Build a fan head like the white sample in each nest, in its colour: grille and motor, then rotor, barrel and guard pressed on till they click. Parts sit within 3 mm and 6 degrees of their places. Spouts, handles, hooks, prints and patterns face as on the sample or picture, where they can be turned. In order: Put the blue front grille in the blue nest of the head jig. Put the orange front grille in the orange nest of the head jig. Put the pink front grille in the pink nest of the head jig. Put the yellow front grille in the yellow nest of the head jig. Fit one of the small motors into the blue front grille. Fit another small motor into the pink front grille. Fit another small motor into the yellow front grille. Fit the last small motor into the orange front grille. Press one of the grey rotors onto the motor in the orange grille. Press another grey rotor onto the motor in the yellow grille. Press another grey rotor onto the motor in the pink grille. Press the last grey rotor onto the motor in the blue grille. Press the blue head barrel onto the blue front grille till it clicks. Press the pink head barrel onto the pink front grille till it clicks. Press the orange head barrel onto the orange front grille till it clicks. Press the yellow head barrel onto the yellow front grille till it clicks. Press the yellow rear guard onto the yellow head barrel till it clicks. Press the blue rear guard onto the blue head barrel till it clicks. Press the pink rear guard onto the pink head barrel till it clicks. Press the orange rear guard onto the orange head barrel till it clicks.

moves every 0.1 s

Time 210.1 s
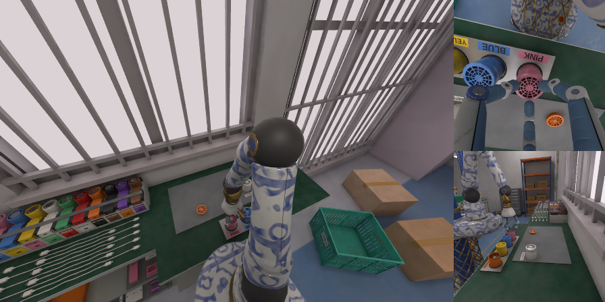C539 R504676339500600500401500489030t500475644i519511644m480511644e520541305

R500501500t500498502i504502502m497502502
hold
R500502500t500497501i505503501
R500504500
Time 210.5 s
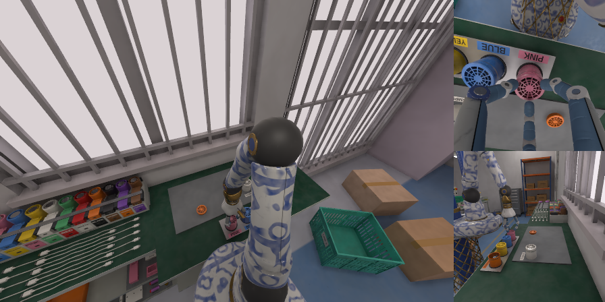C539 R504677339500600500401500489041t500471647i525514647m475514647e520541306

R500507500
R500509500
R501511499
R501512499i500500501
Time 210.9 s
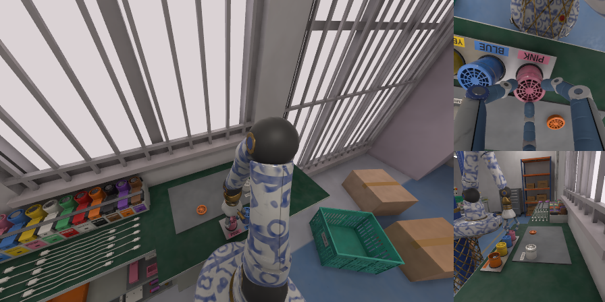C539 R503679339500600501401500489042t500471646i525515645m475515646e520543308

Rt500501500i500500501m501499500
Rt500506499i494496499m507496499
hold
hold
R501511500
R501513500
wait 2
R500505499t500504499i495497500m505497500
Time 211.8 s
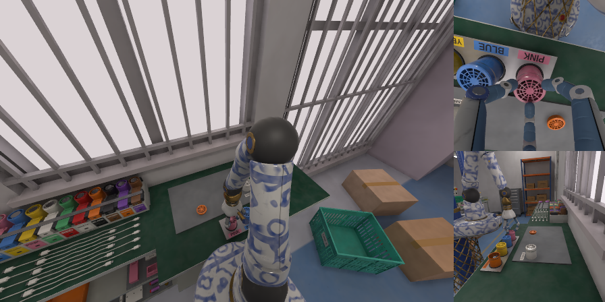C539 R503679339500600501401500489043t500471646i526515645m475515645e520543309

R500498499t500501500i498499500m502499500
R499493500t500499500i501500500m499500500
R497488501t500498500i502501499m499501499
R487486507500502500500t500493500i506503500m495503500
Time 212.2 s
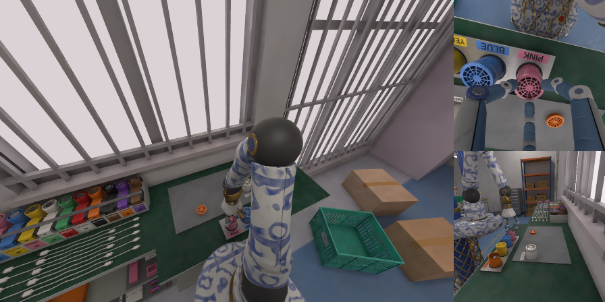C539 R503676339500600500401500489043t500470646i526515645m475515645e520541305

R477487512500505500500t500489500i509505501m491505501
R468495516500505500500
R462503519500505500500i505503501m494503501
R460510520500505500500
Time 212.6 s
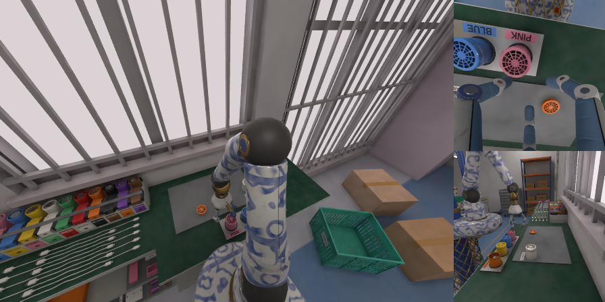C539 R490673345501600500400501496062t500460646i534520646m467519646e515543308

R460513519500505501500
R461514519500505501500
R462514519500506501500
R464514518501506500500
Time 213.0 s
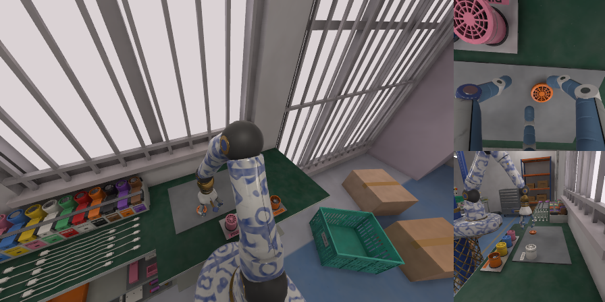C539 R473679353500600499400500504063t500459646i534520646m466520646e505551319

R470513515501505500500
R479512510501503501500
R489510506501502501500
R495505502
